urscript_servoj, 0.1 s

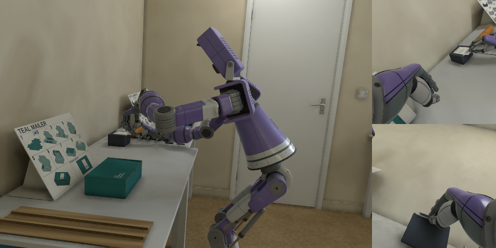R joints 63 17 -13 47 -30 36 62, 732 -194 861, 77 48 -41, 44 6 89, 0, tips 16 42 123, 21 52 125, 5 56 125, -12 56 121. L joints 99 42 -65 104 52 -71 48, 597 104 961, 5 -11 -99, -98 20 -7, 7, tips 15 -36 124, 21 -58 126, 4 -58 126, -12 -59 122. Torso joints 395. Base. Camera -126 1619 1314, 27 -95 -19, -96 -28 6
servoj([1.1038, 0.3041, -0.2207, 0.8122, -0.5307, 0.6295, 1.0903]) # right
rq_move(255) # right
set_thumb([0.016, 0.042, 0.123]) # right
set_index([0.021, 0.052, 0.125]) # right
set_middle([0.005, 0.056, 0.125]) # right
set_ring([-0.012, 0.056, 0.121]) # right
servoj([1.7222, 0.7292, -1.1355, 1.8072, 0.9035, -1.2425, 0.8445]) # left
rq_move(235) # left
set_thumb([0.015, -0.036, 0.124]) # left
set_index([0.021, -0.058, 0.126]) # left
set_middle([0.004, -0.058, 0.126]) # left
set_ring([-0.012, -0.059, 0.122]) # left
set_torso([0.395])
set_base([0.000, 0.000, 0.0000])

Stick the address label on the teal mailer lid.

servoj([1.1059, 0.3035, -0.2233, 0.8022, -0.5315, 0.6300, 1.0940]) # right
set_thumb([0.021, 0.077, 0.102]) # right
set_index([0.019, 0.029, 0.112]) # right
set_middle([0.005, 0.041, 0.118]) # right
set_ring([-0.012, 0.051, 0.119]) # right
servoj([1.7237, 0.7263, -1.1359, 1.8026, 0.9051, -1.2436, 0.8425]) # left
set_thumb([0.015, -0.035, 0.124]) # left
